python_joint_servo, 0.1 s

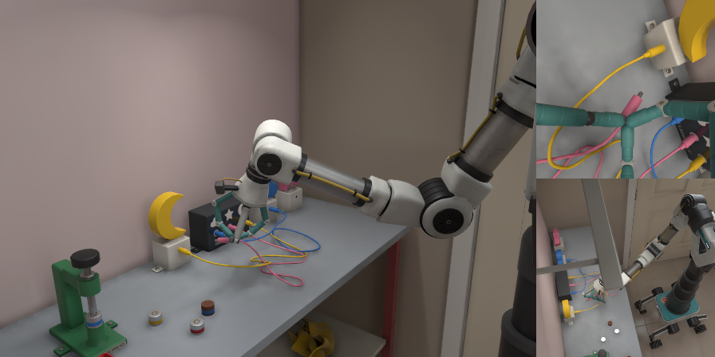R joints 24 -1 -30 93 -1 -91 90, 646 -57 63, 43 1 -90, 46 -86 21, 2, tips 0 -8 166, 7 3 165, -5 5 168. Torso joints 472. Base. Camera 36 719 520, 52 -81 -29, -85 -53 -2
arm.servo_j([0.417, -0.009, -0.532, 1.622, -0.019, -1.594, 1.564])
arm.gripper.move(0.002)
arm.move_thumb(0.000, -0.008, 0.166)
arm.move_index(0.007, 0.003, 0.165)
arm.move_middle(-0.005, 0.005, 0.168)
torso.move(0.472)
base.move(0.000, 0.000, 0.000)

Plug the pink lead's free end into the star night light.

arm.servo_j([0.379, 0.073, -0.470, 1.730, -0.016, -1.589, 1.542])
arm.gripper.move(0.000)
arm.move_thumb(0.000, -0.006, 0.165)
arm.move_index(0.006, 0.003, 0.165)
arm.move_middle(-0.002, 0.001, 0.165)
